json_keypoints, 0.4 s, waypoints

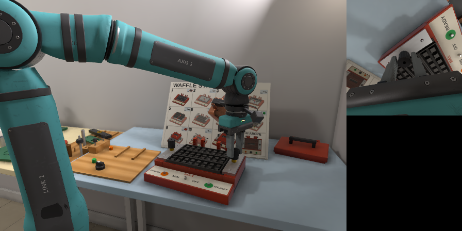R 308 -406 89, 0 0 -100, -71 70 0, 32. Camera -349 -310 368, 96 14 -24, 14 -99 -2
{"arm": {"points": [308.1, -405.3, 208.9, 326.6, -423.8, 88.9, 289.5, -387.3, 88.9]}}

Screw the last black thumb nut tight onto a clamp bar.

{"arm": {"points": [308.5, -405.6, 208.8, 327.9, -400.6, 88.7, 288.0, -410.1, 88.9]}}
